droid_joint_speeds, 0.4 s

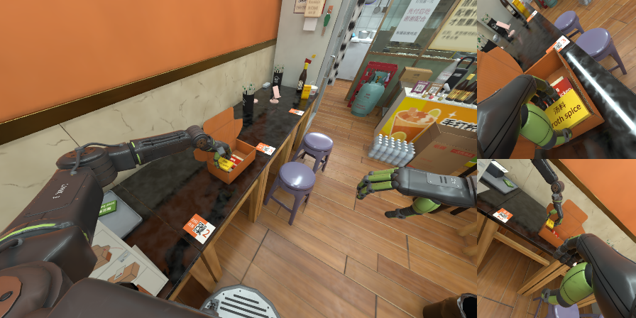R joints 63 89 -57 120 127 -54 -45, 375 -260 301, 11 24 -96, 39 88 27, 56, tips 15 12 125, 21 82 125, 4 82 125, -12 83 121, -28 85 109. L joints 73 45 -86 81 69 -45 17, 600 213 114, -1 0 -100, -91 42 1, 48, tips 17 -13 124, 21 -77 125, 4 -76 125, -12 -75 121, -28 -71 109. Torso joints 434. Base. Camera 103 19 647, 70 17 -70, 23 -97 0

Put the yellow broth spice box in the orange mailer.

[0.00, 0.01, 0.00, 0.01, 0.00, 0.00, 0.00, 0.42, 0.000, 0.000, 0.000, 0.000, 0.000, 0.000, 0.000, 0.000, 0.000, 0.000, 0.000, 0.000, 0.000, 0.000, 0.000, 0.05, -0.74, 0.14, -1.27, 0.46, 0.01, -0.79, 0.65, 0.000, 0.000, 0.000, 0.000, 0.000, 0.000, 0.000, 0.000, 0.000, 0.000, 0.000, 0.000, 0.000, 0.000, 0.000, -0.001, 0.000, 0.000, 0.000]
